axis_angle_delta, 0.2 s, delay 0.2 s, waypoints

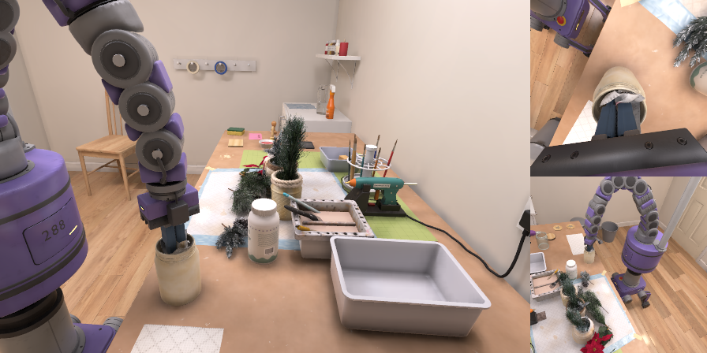R 459 -64 110, 0 0 -100, 72 70 0, 7. Base. Camera 657 -511 473, -5 91 -41, 100 6 2

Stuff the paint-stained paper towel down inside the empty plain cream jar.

position: 0.0 0.0 -4.4; rotation: -0.64 -0.73 0.24 0.1; gripper: 0.8
base: 0.0 0.0 0.0
